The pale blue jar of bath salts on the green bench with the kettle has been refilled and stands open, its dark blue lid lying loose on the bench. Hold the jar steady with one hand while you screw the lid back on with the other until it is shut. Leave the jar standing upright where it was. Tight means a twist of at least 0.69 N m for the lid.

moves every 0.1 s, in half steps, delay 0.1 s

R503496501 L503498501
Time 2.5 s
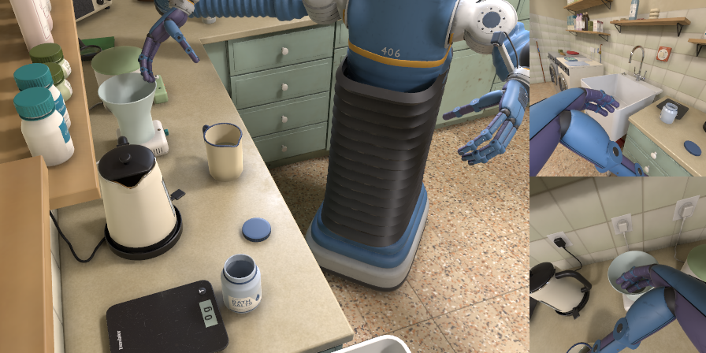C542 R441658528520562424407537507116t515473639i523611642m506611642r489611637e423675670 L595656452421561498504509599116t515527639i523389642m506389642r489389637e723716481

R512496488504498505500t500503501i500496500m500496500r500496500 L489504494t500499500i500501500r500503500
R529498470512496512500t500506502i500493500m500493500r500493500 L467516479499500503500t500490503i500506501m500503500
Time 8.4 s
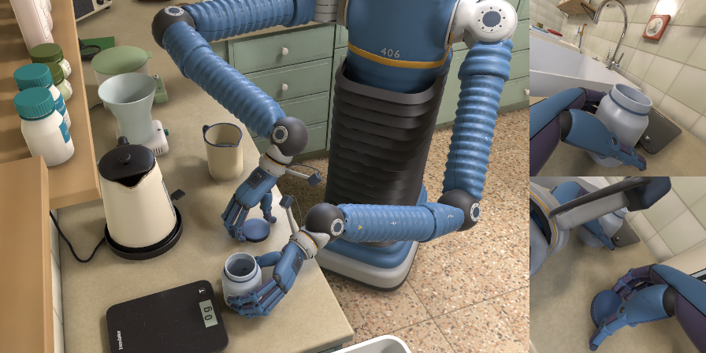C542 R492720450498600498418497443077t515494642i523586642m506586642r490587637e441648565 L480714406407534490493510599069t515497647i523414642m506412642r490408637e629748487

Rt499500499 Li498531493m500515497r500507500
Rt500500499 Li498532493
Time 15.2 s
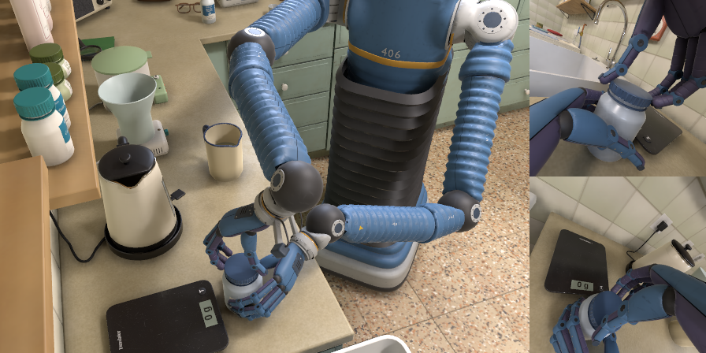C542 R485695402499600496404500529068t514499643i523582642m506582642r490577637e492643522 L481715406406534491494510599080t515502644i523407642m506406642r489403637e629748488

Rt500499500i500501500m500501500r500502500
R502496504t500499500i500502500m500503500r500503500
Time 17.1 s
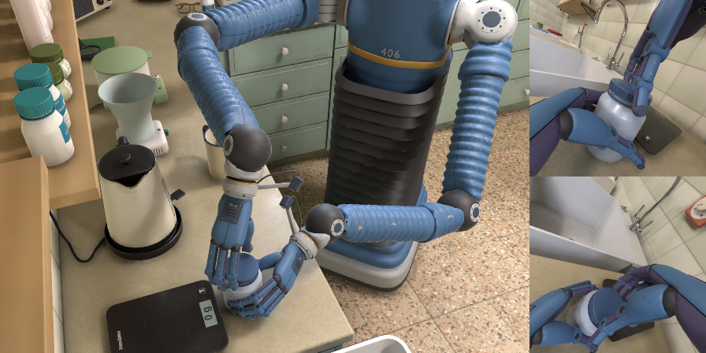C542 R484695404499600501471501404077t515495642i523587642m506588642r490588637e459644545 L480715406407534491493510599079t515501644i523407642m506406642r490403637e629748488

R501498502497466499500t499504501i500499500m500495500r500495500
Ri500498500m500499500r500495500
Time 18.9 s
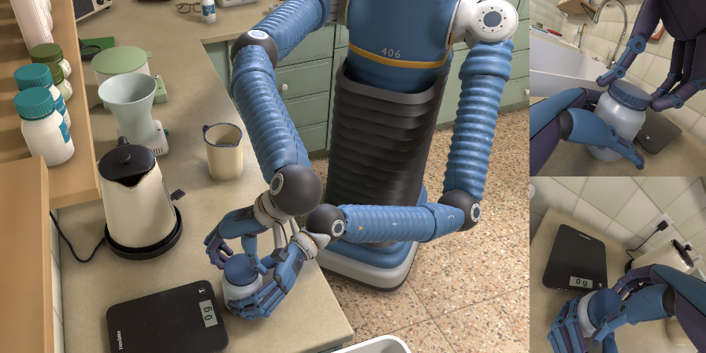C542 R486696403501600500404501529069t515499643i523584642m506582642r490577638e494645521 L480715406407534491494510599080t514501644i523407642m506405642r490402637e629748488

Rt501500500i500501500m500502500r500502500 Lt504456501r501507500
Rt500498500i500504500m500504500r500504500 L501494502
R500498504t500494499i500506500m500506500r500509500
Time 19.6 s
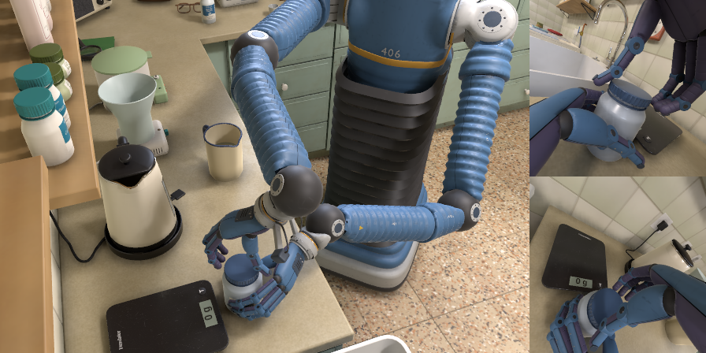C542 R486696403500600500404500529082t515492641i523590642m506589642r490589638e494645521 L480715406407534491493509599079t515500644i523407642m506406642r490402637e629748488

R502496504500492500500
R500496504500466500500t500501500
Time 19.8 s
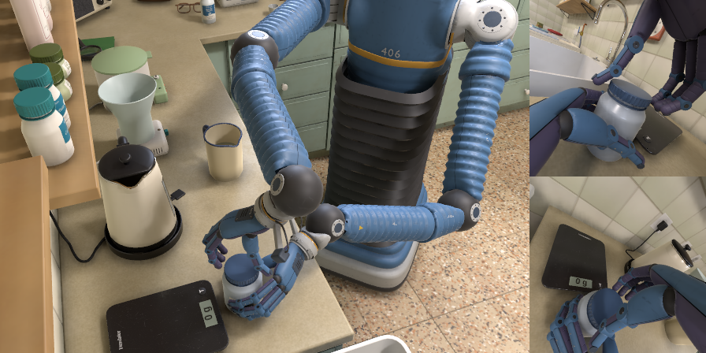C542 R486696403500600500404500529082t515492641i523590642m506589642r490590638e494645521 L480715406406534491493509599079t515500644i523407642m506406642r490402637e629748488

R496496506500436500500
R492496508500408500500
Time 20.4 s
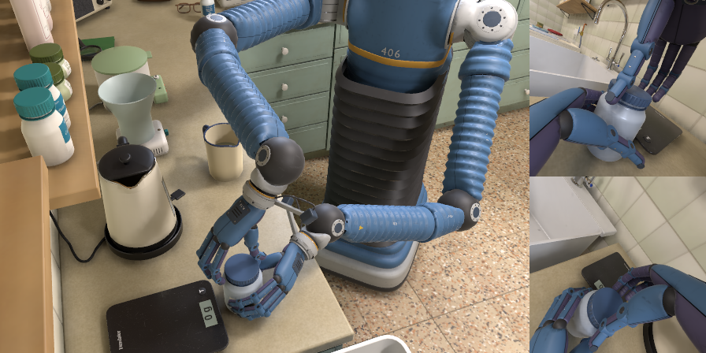C542 R485696404499600501420500439081t515493641i523590642m506589642r490590638e470641536 L480715406406534491493509599079t515500644i523407642m506406642r490402637e629748488

R496496502498400496500t500501500i500499500m500499500r500499500e450524541
R496496502499410498500t500504501i500495500m500496500r500496500
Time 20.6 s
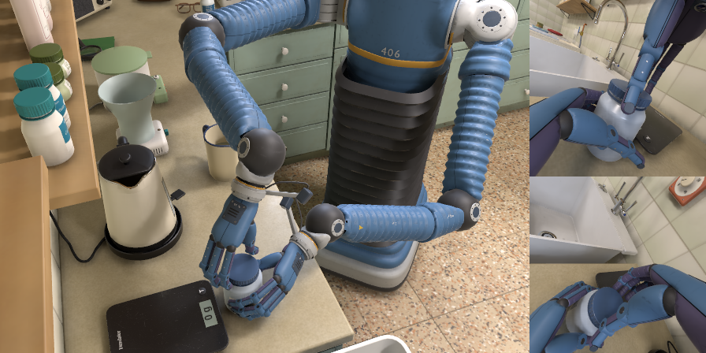C542 R484696404499600501457501410081t515493641i523589642m506589642r490590638e459644544 L480715406407534491493509599079t515500644i523407642m506406642r490402637e629748488

R498492501497424499500t500508501i500492500m500492500r500492500 L503494501
R498496501497452497500t500510502i500490500m500490500r500490500
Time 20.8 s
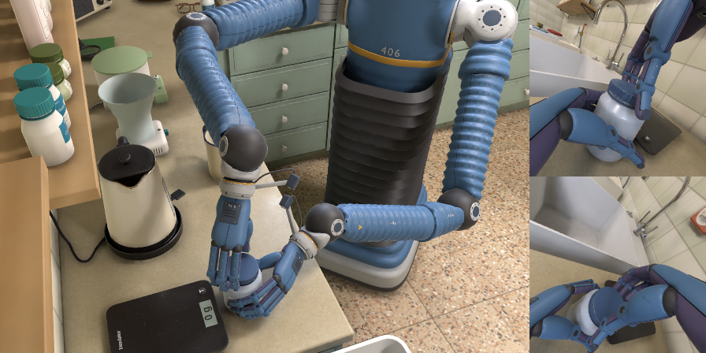C542 R484696404499600501478501402076t515496642i523587642m506587642r490587638e458644546 L480714406406534491493510599079t515500644i523407642m506406642r490402637e629747488

R500496500498480496500t500510501i499500500m500490500r500494500
R503496501t500512502i499492499m500499499r500498500
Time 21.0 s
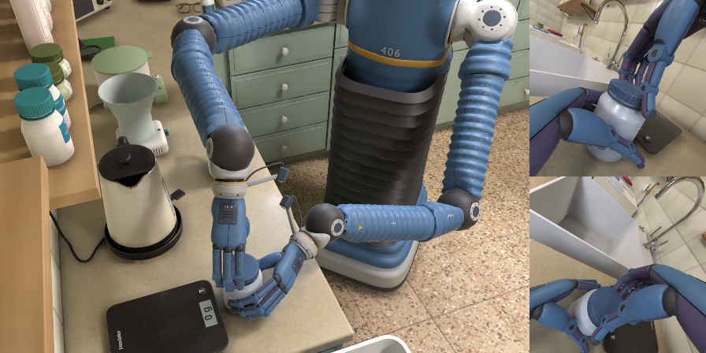C542 R483696404499600500492500400069t515500643i523585642m506582642r490580638e456647547 L480715406407534490493510599079t515500644i523407642m506406642r490402637e629747488

R505498502t500529504i499482497m500494498
R503500503500516500500t501545501i498472494m500488496
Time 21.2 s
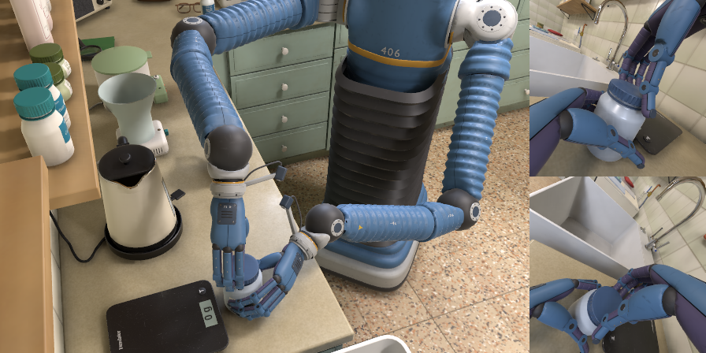C542 R483696404500600500493500400067t515502643i523586642m506583642r490580638e456648547 L480715406406534490493510599079t515500644i523407642m506406642r490402637e629748488

R503500503500536500500m500487497 L501494502
R505504502498560501500t505545500i498469493m500484496r500499500
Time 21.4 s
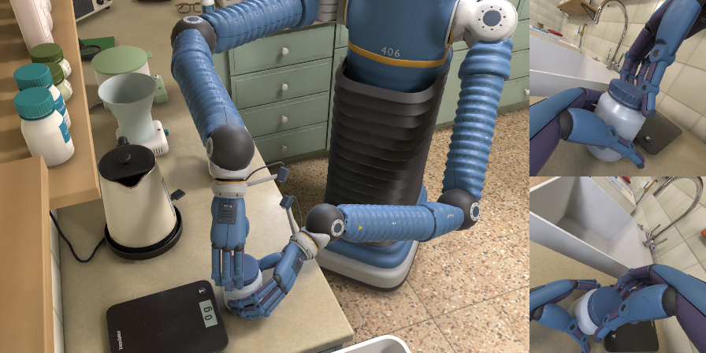C542 R483696404500600501485501401064t511505644i523585642m506583642r490580638e456647547 L480715406406534490493510599079t515500644i523407642m506406642r490402637e629747488

R507506501498580501500r500497500
R507508501499586503500t508544500
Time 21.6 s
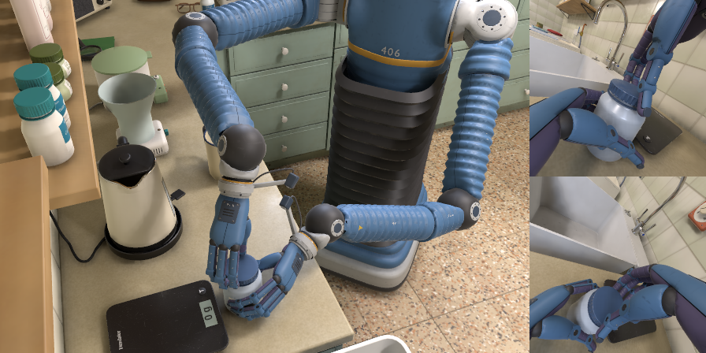C542 R484696404501600500455501411063t510505643i524585642m507582642r490579638e459643545 L480715406407534491494510599079t514500644i523407642m506405642r490402637e629747488

R507510501501584502500t509544500
R506510500501580502500
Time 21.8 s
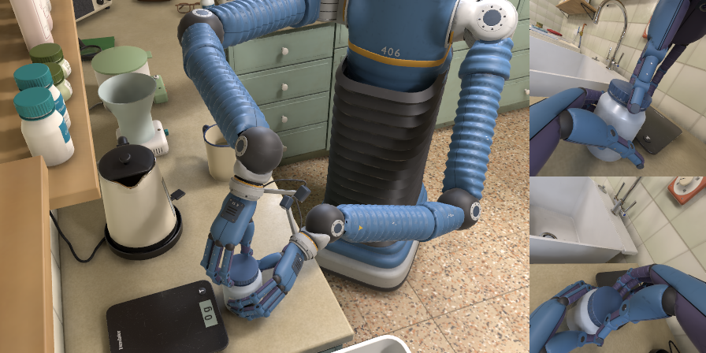C542 R484696405501600500430501428063t511505643i524585642m507582642r490577638e464640541 L480715406406534491494510599079t514500644i523407642m506405642r490402637e629747488

R506510500499576503500t510544501 Lt506457500m500522495r500508500
R504510500499568503500
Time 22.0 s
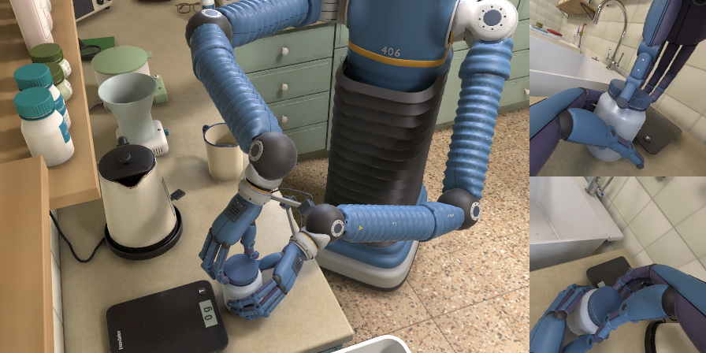C542 R485696405501600500417501444064t511505643i524585642m507582642r490577638e467640539 L480715406406534491494510599079t514500644i523407642m506405642r490402637e628747488

R503510501501562502500
R502510499502558504500t513544500
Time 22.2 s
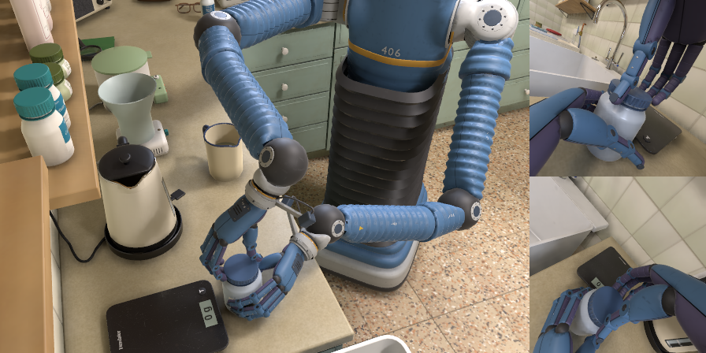C542 R485696404501600499407501465063t509505643i526584642m507582642r490577638e472639535 L480715406406534491494510599079t514500644i523407642m506405642r490402637e629747488

R502510499502554504500
R503510501501550502500t518544501i494470493m498484497
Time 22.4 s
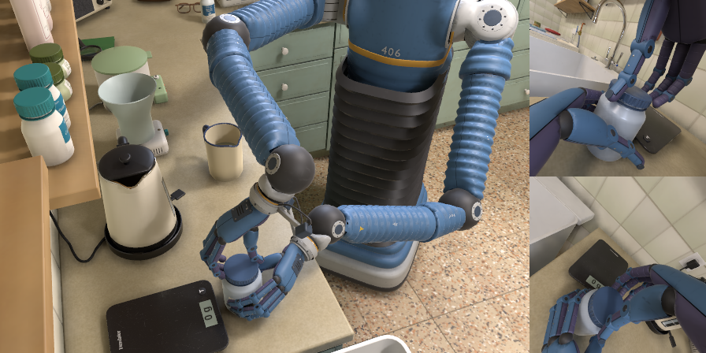C542 R486696404501600500401501487062t506506643i527584642m507583642r490577638e480640529 L480715406406534492495510599079t514500644i524407642m506405642r490402637e629747487

R501510502501546502500t521544501i493470493 L501494502
R501510502501544502500
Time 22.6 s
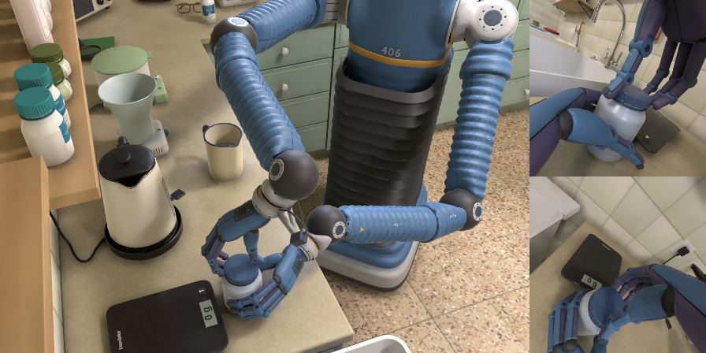C542 R486696404501600499400501501062t506506643i527584642m507583642r490577638e484640527 L480715406406534493496510599079t514500644i524407642m506405642r490402637e630746487

R501510502501542502500t524544500
R499510503503532501500
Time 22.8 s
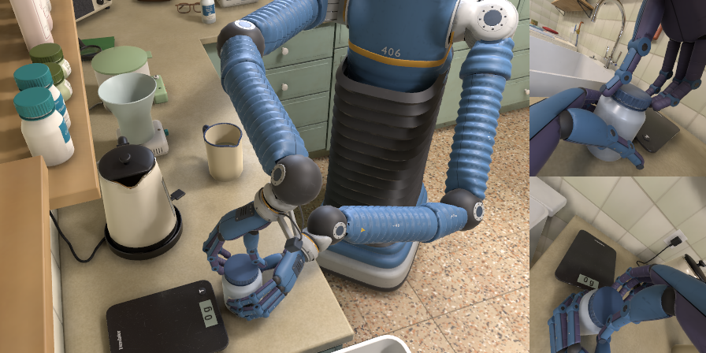C542 R486696404501600499401501510062t506506643i527584642m507583642r490577638e486641526 L480715406406534494497509599079t514500644i524407642m506405642r490402637e630746487

Rt525544500i493469493
L501494502t508456500m499522494
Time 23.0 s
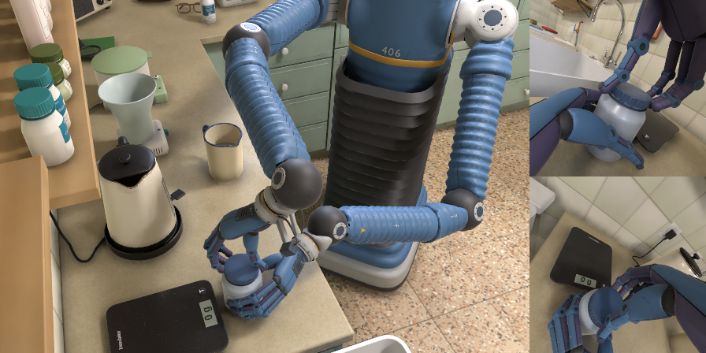C542 R486696404501600500401501517063t509506643i527584642m507583642r490577638e489642524 L480715406406534494497509600079t514500644i524407642m507405642r490402637e630746486

hold
Rt520538502i493473495m498486497 Lt507464503i497531497m499517497r500506500
R497510503501508502500t508515503i496489499m499494499 Lt503485504i499513500m500508499r500503500
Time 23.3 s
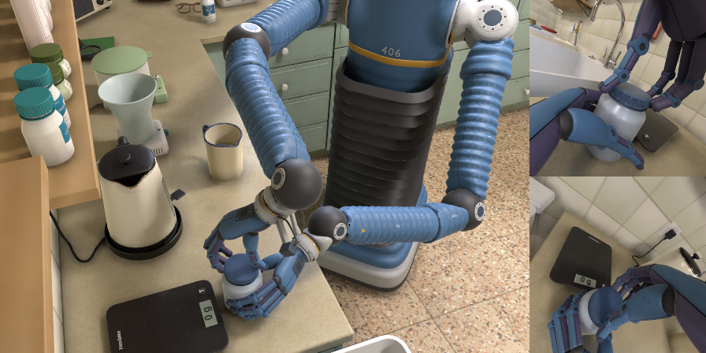C542 R486696404501600500401501517063t510505643i527584642m507583642r490577638e489642524 L480715406406534495498509600079t514501644i524407642m506405642r490402637e630746486

R497506503501506502500t499500500i501500500m501500500 Lt500501500i500500501m501500500r500499500
R497504503501504502500t500500499i500501500m501501500r500501500 Lt499504500i500499500m500499500
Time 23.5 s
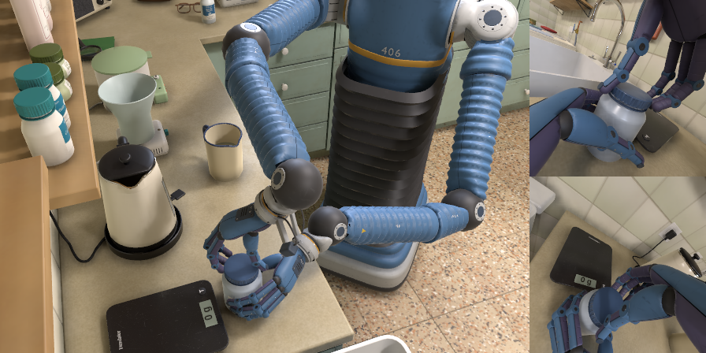C542 R486696404501600500401501516065t509503643i527584642m507583642r490577638e489642524 L480715406406534494497509600079t514500645i524406642m506405642r490402637e630746486

R499500503501502502500t501501500i500501500m500501500r500502500 Li500499500m500498500r500498500
R499496503501498502500t502501501i500501500m499501500 Lt500500499
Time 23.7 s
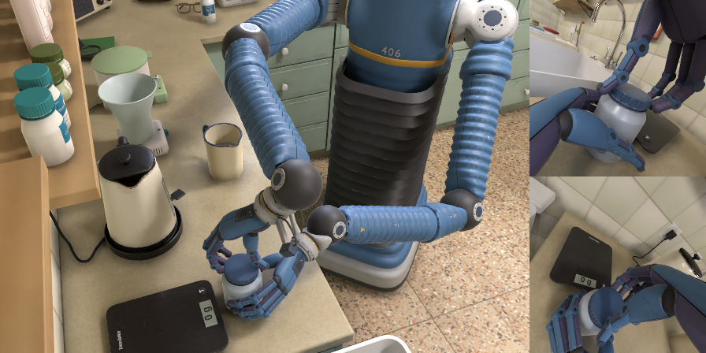C542 R486696404501600500401501516067t507502642i527585642m507584642r490577638e489642524 L480714406406534493496509599083t513503645i524404642m506404642r490401637e630746487

R499492503501496502500t502500501i500502500m500502500r500503500 Lt500502498i500499500m500498500r500497500
R497492503t504494500i499506500m500506500r500507500 Lt500508498i500494500m500494500r500494500
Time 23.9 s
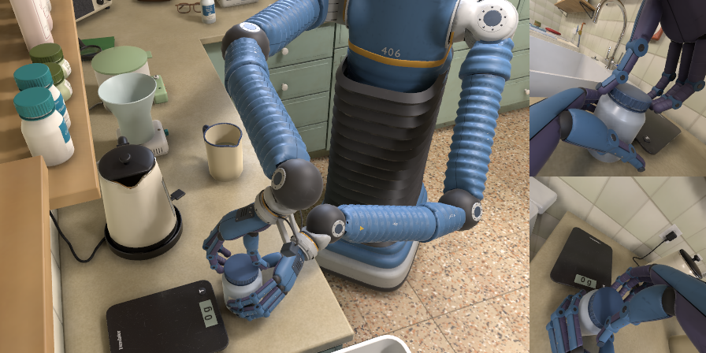C542 R486696404500600500401500514068t507502643i527586642m506585642r490579638e489641524 L480714406406534492495509599085t513504644i523404642m506403642r490400637e629747487

R499490503498498501500t507488498i498508500m500508500r500513500 L503496501t501517497i500490500m500491500r500492500
R500474504498498501500t506487498i497508500m499508500r500512500 Lt502519496i500487500m500490500r500491500
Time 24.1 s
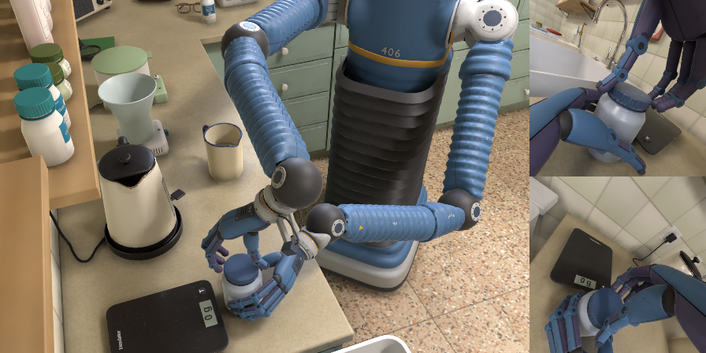C542 R486695404500600500401500513079t512496642i526591642m507590642r490586638e488641524 L481714406406534491494509599098t514511643i524398642m506398642r490394637e629747488

R501452508498498501500t503493499i497503500m499504500 Lt501515496m500492500
R504440514490492507500i498500500m500501500 L500496500i499497500e498498494
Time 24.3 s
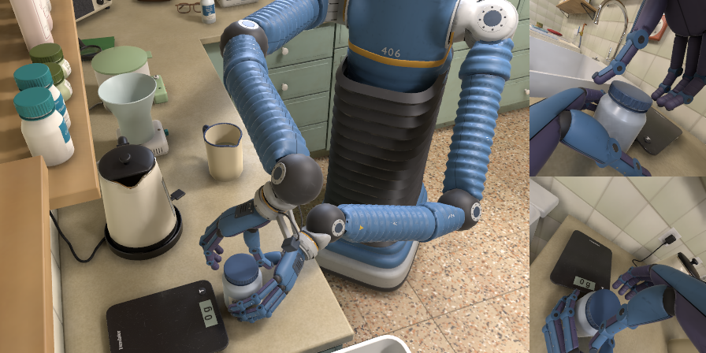C542 R486691404500600500401500512090t515489641i524595642m506594642r490593638e488638525 L481714406407534491494510599116t515523640i524390642m507392642r490389637e629747488

R506442519479486511500t500501500i499498500m500499500 Lt500503499e499498492
R506448526473482513500 L512492502i500501500r500501500
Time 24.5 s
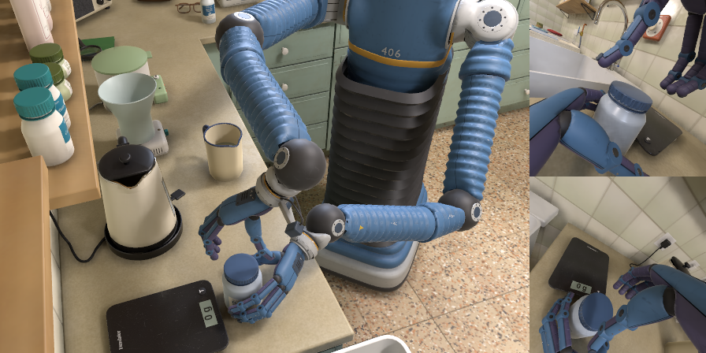C542 R486685405496600492400496507089t515489641i523594642m506594642r490593638e482634529 L481714406407534491493510599116t515526639i523390642m507390642r490389637e629747487

R506448530471480514500 L529486501
R511452537471480514500 L551476502
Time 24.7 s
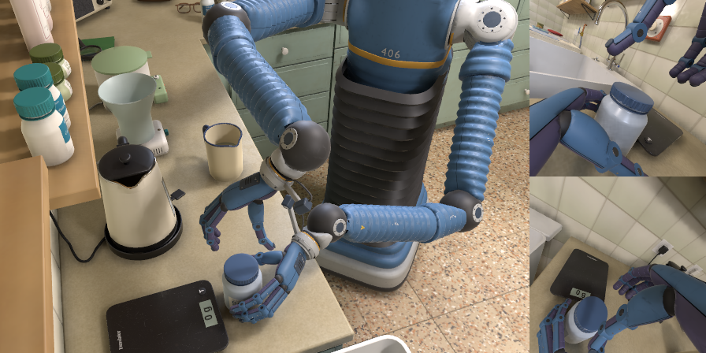C542 R487680408491598481400491501088t515490641i523593642m506593642r490593638e474630536 L483713406407534490493510599116t515526639i523390642m507390642r490389637e631748487

R513456540471480514500 L567470504e555500487
R512460545471480514500 L578464506e565498485
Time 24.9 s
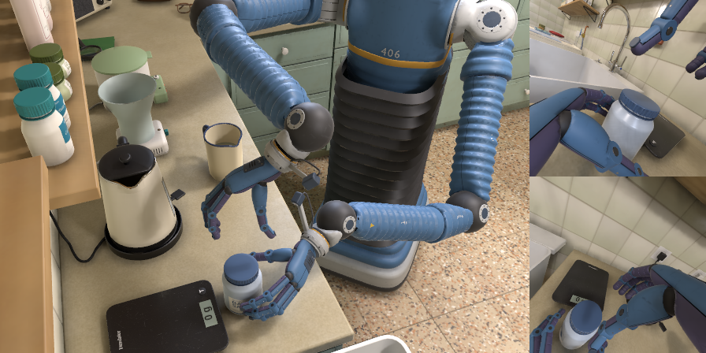C542 R487677410488596473401487496088t515490641i523593642m506593642r490593638e471628539 L488711406407534490493510599116t515526639i523390642m507390642r490390637e634748486

R512462549473480513500 L583460506e568498486
R514466553472480512500 L582460509e566496487
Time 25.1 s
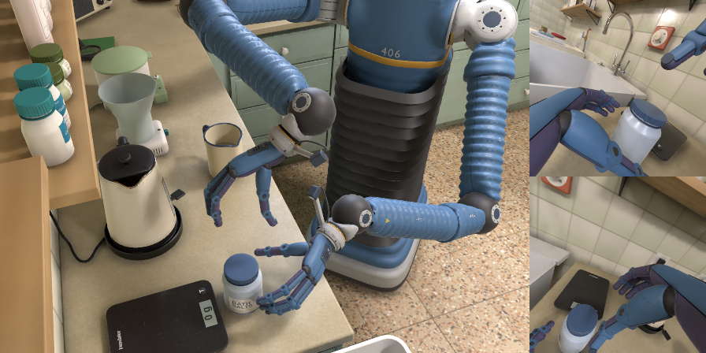C542 R488672414485591462402480491088t515490641i523593642m506593642r490593638e464625546 L497707406407534490493510599116t515526639i523390642m507390642r490390637e641748485

R514468555472480512500 L578456510e564494486
R513474551477482512500 L567458509e554490488
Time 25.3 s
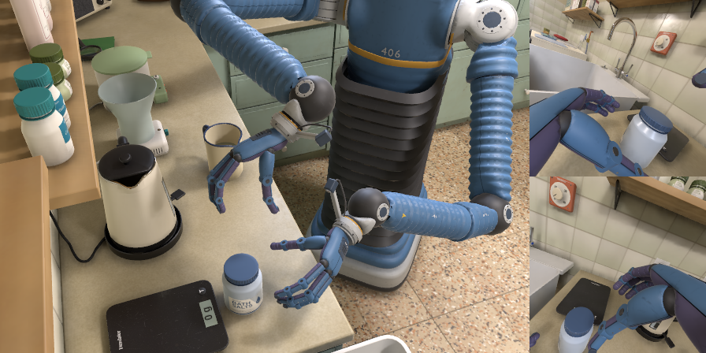C542 R490669419484586452404475486088t515490641i523593642m506593642r490593638e458623553 L505703407407534490493510599116t515526639i523390642m507390642r490390637e648748484

R511482545482486510500 L551466507e542490491
R507488527489492505500 L530478505
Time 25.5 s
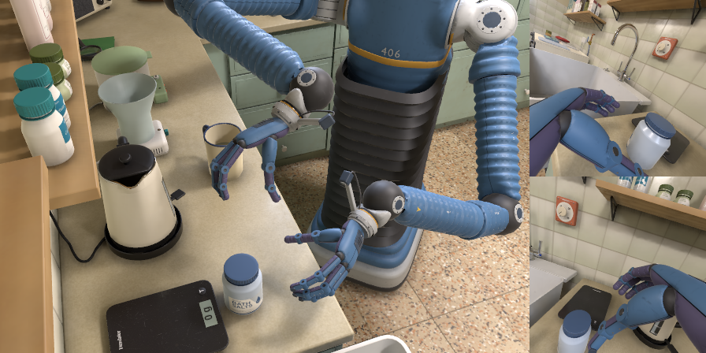C542 R491666424484581444407469482088t515490641i523593642m506593642r490593638e453622559 L512699408407534490493510599116t515526639i523390642m507390642r490390637e655747482

R503496512
hold
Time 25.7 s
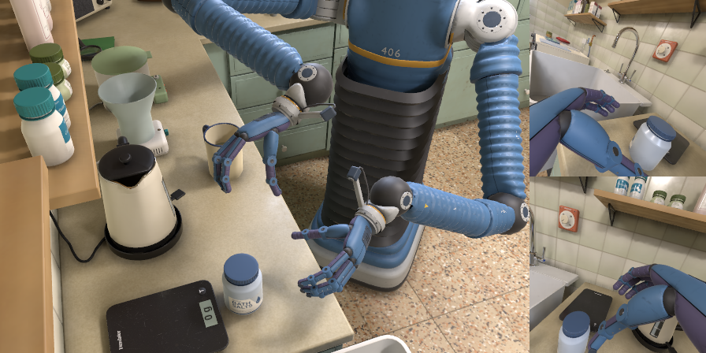C542 R492665426484579441408467481088t515490641i523593642m506593642r490593638e450621562 L514698408407534490493510599116t515526639i523390642m507390642r490390637e658746482

R500498500500500500500
hold
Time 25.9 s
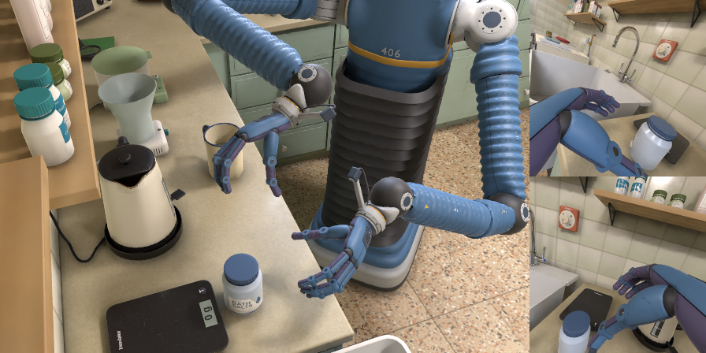C542 R491666426484579441408467481088t515490641i523593642m506593642r490593638e450622562 L514698408407534491493510599116t515526639i523390642m507390642r490390637e658746482

R502494504
hold
hold
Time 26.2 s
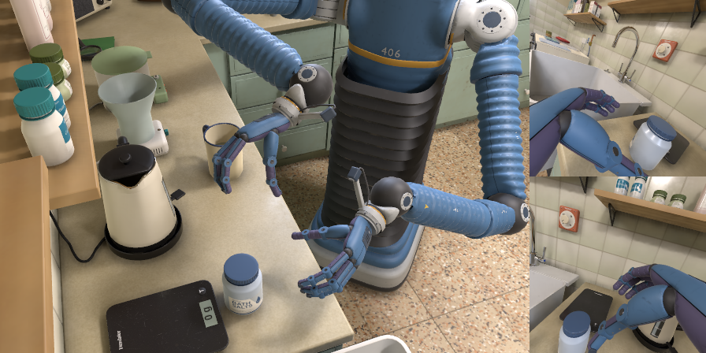C542 R492665426484579441408467481088t515490641i523593642m506593642r490593638e450622562 L514698408407534491493510599116t515526639i523390642m507390642r490390637e658746482

R499496503 L499496503
hold
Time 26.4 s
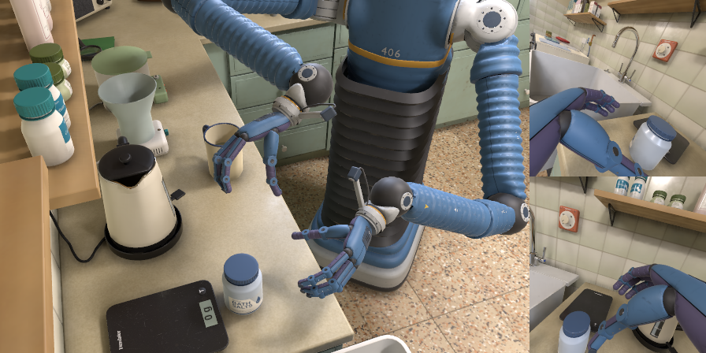C542 R491665426484579441408467481088t515490641i523593642m506593642r490593638e450622562 L514698408407534491493510599116t515526639i523390642m507390642r490390637e658746482

hold
R501496502
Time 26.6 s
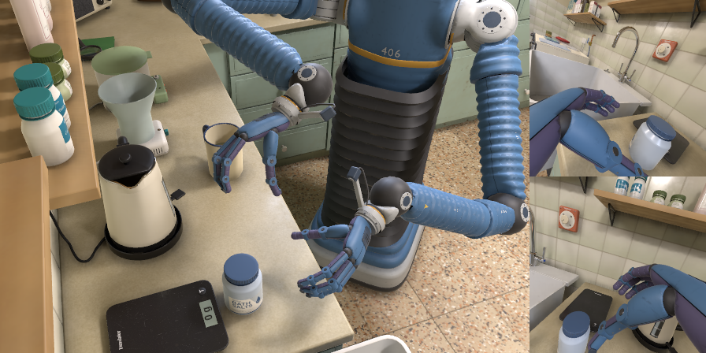C542 R491665426484579441408467481088t515490641i523593642m506593642r490593638e450622563 L514698408407534491493510599116t515526639i523390642m507390642r490390637e658746482

hold
hold
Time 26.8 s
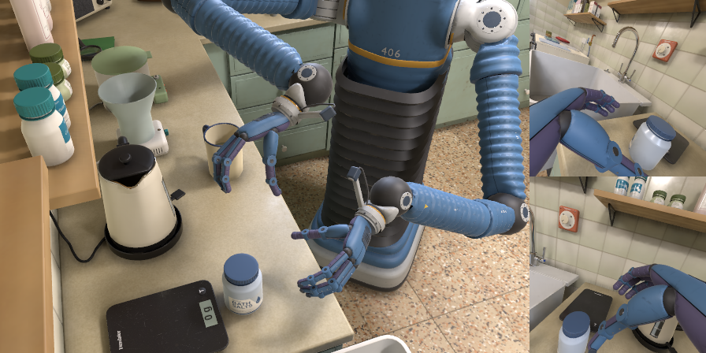C542 R491665426484579441408467481088t515490641i523593642m506593642r490593638e450622563 L514698408407534491493510599116t515526639i523390642m507390642r490390637e658746482

hold
hold
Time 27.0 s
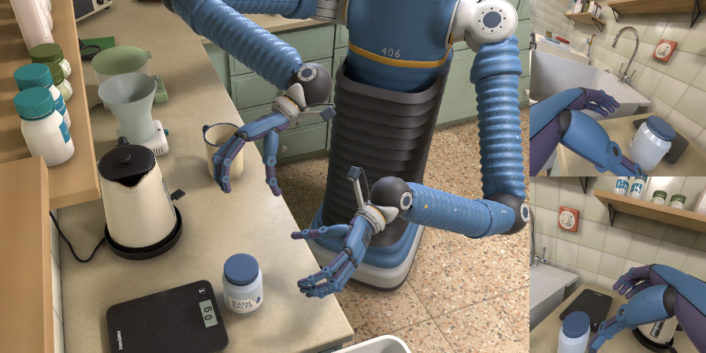C542 R491665426484579441408467481088t515490641i523593642m506593642r490593638e450622562 L514698408407534491493510599116t515526639i523390642m507390642r490390637e658746482

hold
hold
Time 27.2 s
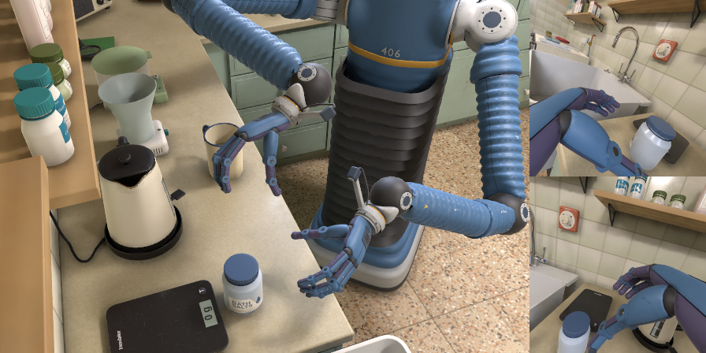C542 R491665426484579441408467481088t515490641i523593642m506593642r490593638e450622562 L514698408407534491493510599116t515526639i523390642m507390642r490390637e658746482

done
